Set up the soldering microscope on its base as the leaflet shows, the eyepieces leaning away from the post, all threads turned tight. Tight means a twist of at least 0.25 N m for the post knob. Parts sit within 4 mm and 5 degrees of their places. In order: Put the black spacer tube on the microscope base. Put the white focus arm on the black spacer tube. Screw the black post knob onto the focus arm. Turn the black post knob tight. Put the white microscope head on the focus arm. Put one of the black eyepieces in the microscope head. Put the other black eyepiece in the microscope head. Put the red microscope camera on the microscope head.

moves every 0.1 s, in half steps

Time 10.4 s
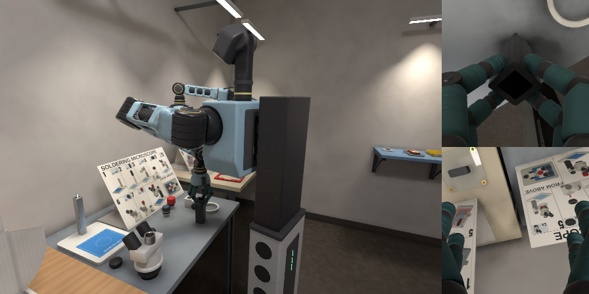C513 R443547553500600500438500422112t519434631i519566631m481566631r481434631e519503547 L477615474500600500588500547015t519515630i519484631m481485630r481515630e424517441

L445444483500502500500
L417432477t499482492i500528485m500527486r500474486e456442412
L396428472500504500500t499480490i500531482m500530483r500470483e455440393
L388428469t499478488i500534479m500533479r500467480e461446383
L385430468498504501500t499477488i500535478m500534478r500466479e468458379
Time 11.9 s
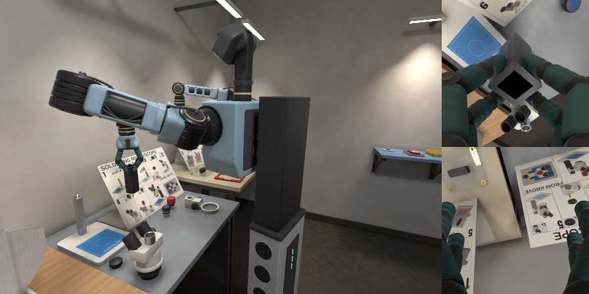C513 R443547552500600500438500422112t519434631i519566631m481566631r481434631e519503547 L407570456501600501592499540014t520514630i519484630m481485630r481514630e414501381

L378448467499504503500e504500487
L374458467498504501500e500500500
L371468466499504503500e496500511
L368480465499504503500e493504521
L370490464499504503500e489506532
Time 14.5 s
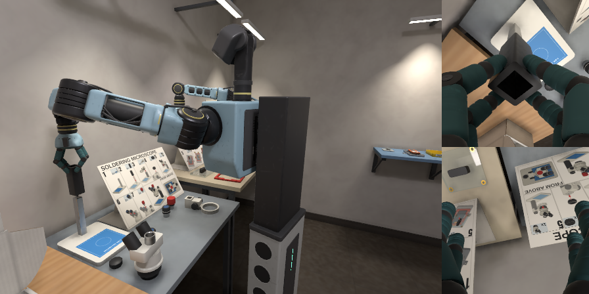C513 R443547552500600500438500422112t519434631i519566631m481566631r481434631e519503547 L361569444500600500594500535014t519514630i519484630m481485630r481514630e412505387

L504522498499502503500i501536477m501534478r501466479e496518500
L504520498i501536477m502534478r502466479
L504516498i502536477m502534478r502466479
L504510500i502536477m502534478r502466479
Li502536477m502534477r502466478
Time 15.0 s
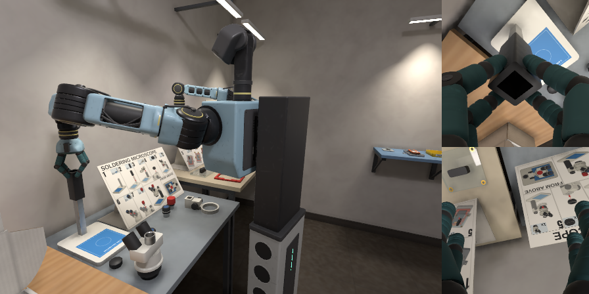C513 R442547552500600500438500422112t519434631i519566631m481566631r481434631e519503547 L361573444499600500594501534014t519514630i519484630m481485630r481514630e411508386

L504500500i502536477m502535477r502466478
Li502536477m502534477r502466478
Li502536477m502534478r502466479
Li502536477m502534478r502466479
L504506500i502536477m502534478r502466479
L504524500i502536477m502534478r502466479
L503550501t499479490i502536477m502534478r502466479
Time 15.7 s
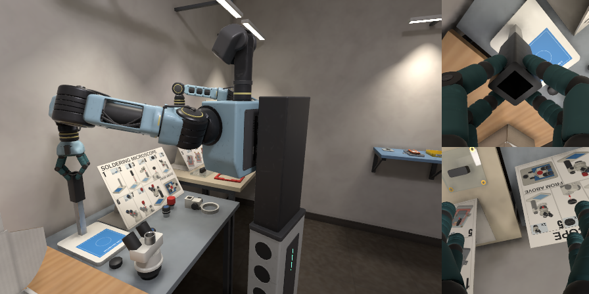C513 R443547552500600500438500422112t519434631i519566631m481566631r481434631e519503547 L361576444499600500594501534014t519514630i519484630m481485630r481514630e411509386

L502574499i502536477m502534478r502466479
L502590499i502536477m502534478r502466479
L504598498i502536477m502534478r502466478
L504600500i502536477m502534478r502466478
L504598498i502536477m502534478r502466479
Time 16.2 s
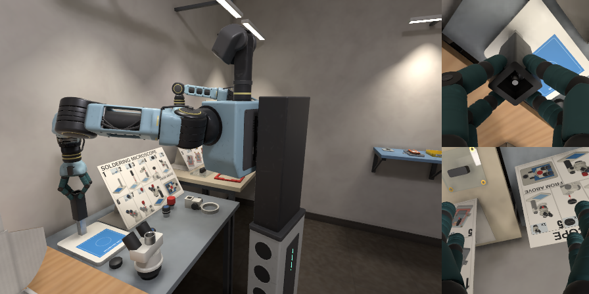C513 R442547552500600500438500422112t519434631i519566631m481566631r481434631e519503547 L361596444500600499594501534014t519514630i519484630m481485630r481514630e409516389

L504590500i502536477m502534478r502466479
L504576500i502536477m502534478r502466479
L504556500i502536477m502534478r502466479
L504536498i502536477m502534478r502466479
L504520498i502536477m502534478r502466479
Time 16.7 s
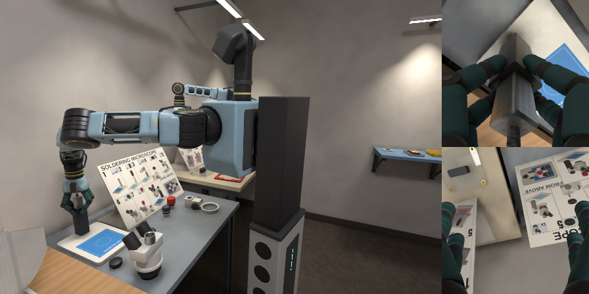C513 R442547552500600500438500422112t519434631i519566631m481566631r481434631e519503547 L361611444499600499594501534014t519514630i519484630m481485630r481514630e409523392

Lt498479490i502536477m502534478r502466479
Li502536477m502534478r502466479
Li502536477m502534478r502466479
Li502536477m502534478r502466479
Li502536477m502534478r502466479
L503500501t499489496i501520491m501519491r501481491
Lt501500500i500499500m500501500r500499500
Lt500502500i500498500m500498500r500502500
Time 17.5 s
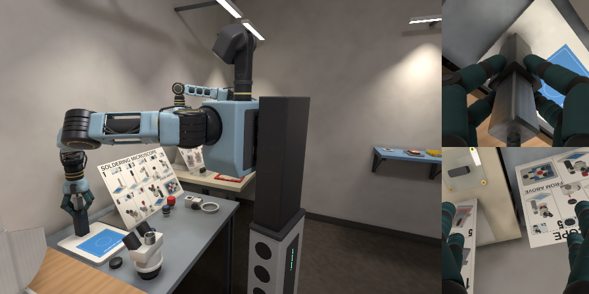C513 R443547552500600500438500422112t519434631i519566631m481566631r481434631e519503547 L361612444499600500594501534016t519515630i519483631m481484630r481515630e409524393

Lt500504500i500496500m500496500r500504500
Lt499511500i500490500m500490500r500511500
Lt499516500i500485500m500485500r500516500
L504498498t499512500i500489500m500487500
Lt500505500i500495500m500493500r500507500
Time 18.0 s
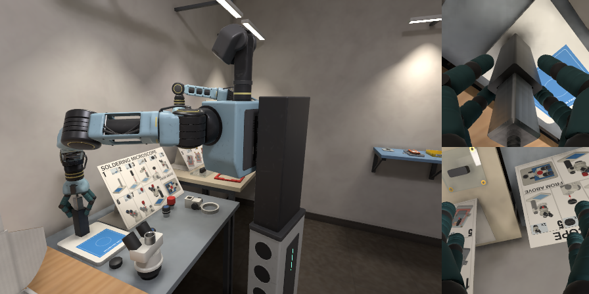C513 R443547552500600500438500422112t519434631i519566631m481566631r481434631e519503547 L361612444499600499594501534045t519531630i519470631m481470631r481530631e409524393

Lm500498500r500501500
hold
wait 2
L503476501t500513500i500487500m500488500r500513500
L504450500t500525500i500475500m500476500r500525500e502474495
L504412500t500525500i500472500m500472500r500528500e504456482
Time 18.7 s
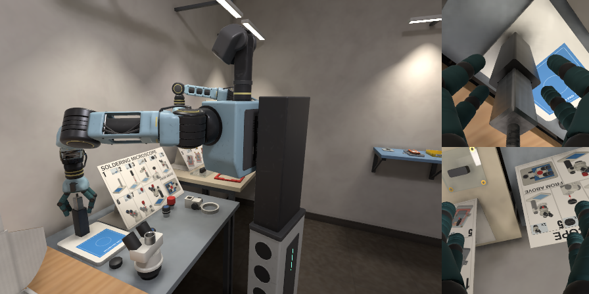C513 R443547552500600500438500422112t519434631i519566631m481566631r481434631e519503547 L361609444499600500594501534069t519543631i519459631m481459631r481541631e409522392

L510390502t500518500m500480500r500520500
L530388516500494500500
L557406534500486500500
L587436553500478500500
L606460563499474498500
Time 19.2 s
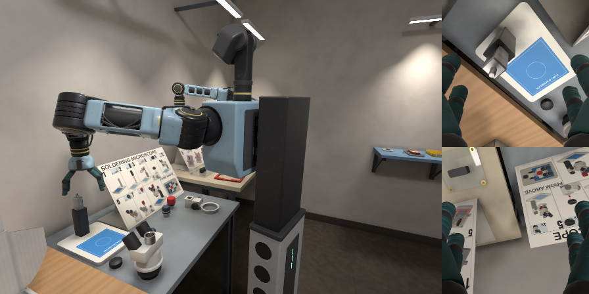C513 R443547552500600500438500422112t519434631i519566631m481566631r481434631e519503547 L367589448498600500592502539106t519561631i519439631m481439631r481561631e410512387

L616480570499472498500e502472526
L619492572499472498500e500474540
L619502572499470498500e499482547
L621512571501470497500e498490555
L618522570501470497500
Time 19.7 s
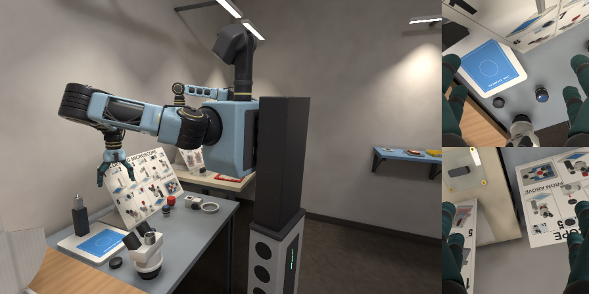C513 R443547552500600500438500422112t519434631i519566631m481566631r481434631e519503547 L394587465498600499581502559106t519561631i519439631m481439631r481561631e410507394

L617532569501470497500
L617540569502470499500
L615544568502470499500
L615546568502470499500
L612546567502470499500e518514594
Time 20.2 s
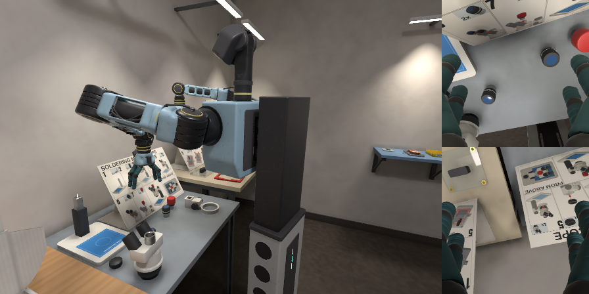C513 R443547552500600500438500422112t519434631i519566631m481566631r481434631e519503547 L418595480498600499565502576106t519561631i519439631m481439631r481561631e411508411

L612548567504470498500e525518599
L612548567504472498500
L614548566502472499500
L614548566502472499500
L614548566502470499500
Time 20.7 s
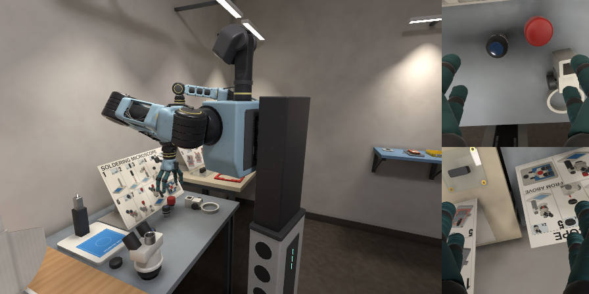C513 R443547552500600500438500422112t519434631i519566631m481566631r481434631e519503547 L442606494499600499547502588106t519561631i519439631m481439631r481561631e419513432

L612548567504470498500
L605548562504472498500
L591546553504474498500
L565544537502482499500
L539538523
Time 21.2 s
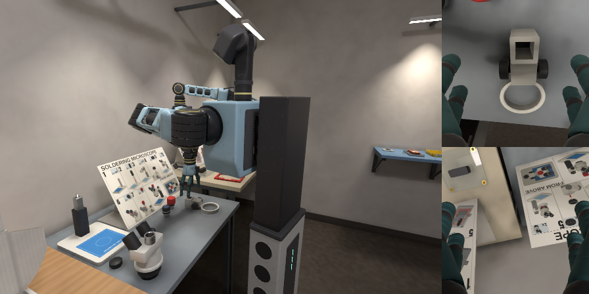C513 R443547553500600500438500422112t519434631i519566631m481566631r481434631e519503547 L462616507500600499529501596106t519561631i519439631m481439631r481561631e431523449

L518526509
hold
hold
hold
hold
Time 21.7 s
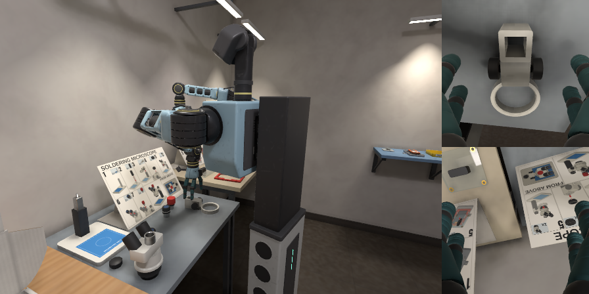C513 R443547553500600500438500422112t519434631i519566631m481566631r481434631e519503547 L465619509500600500528500596106t519561631i519439631m481439631r481561631e433525451

hold
hold
L498500496
L496500496
hold
hold
L501498497
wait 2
L502514499t500495500i500505500m500504500r500495500
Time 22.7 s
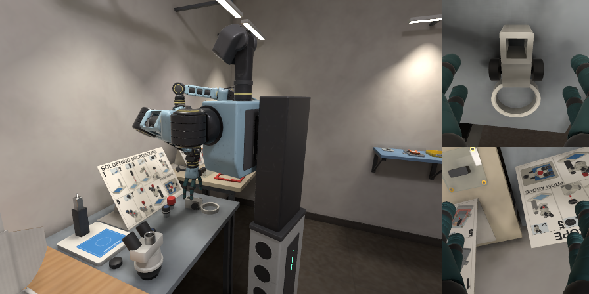C513 R443547553500600500438500422112t519434631i519566631m481566631r481434631e519503547 L464620508500600500528500596106t519561631i519439631m481439631r481561631e433525450

L500530500
L500550500502498499500t500495500i500505500m500504500
L501558497t500495500i500505500m500504500r500496500
L501552497t500495500i500505500m500504500r500496500
L501538497t500495500i500505500m500504500r500496500
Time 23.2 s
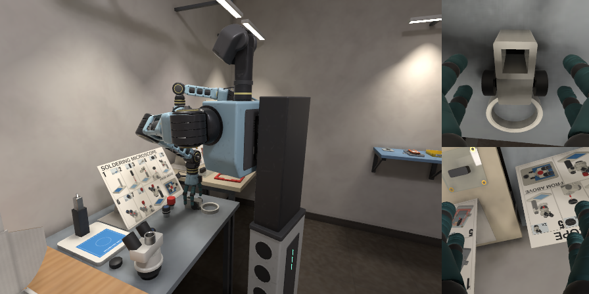C513 R443547553500600500438500422112t519434631i519566631m481566631r481434631e519503547 L464629509500600500527500596090t519553631i519447631m481445632r481555631e435532452

L501520497501500502500t500495500i500505500m500504500r500496500
Lt500495500i500505500m500504500r500496500
Lt500495500i500505500m500504500r500495500
Lt500495500i500505500m500504500r500495500
Lt500495500i500505500m500504500r500495500
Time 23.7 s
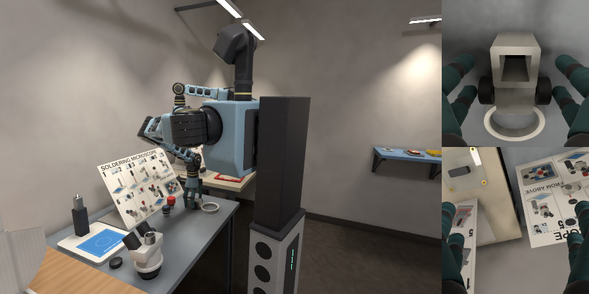C513 R443547553500600500438500422112t519434631i519566631m481566631r481434631e519503547 L464632509500600500527500596076t519545631i519453631m481450631r481549631e436534452

Lt500495500i500505500m500504500r500495500
Lt500495500i500505500m500504500r500495500
Lt500495500i500505500m500504500r500495500
Lt500495500i500505500m500499500r500501500
Lt500495500i500505500r500501500
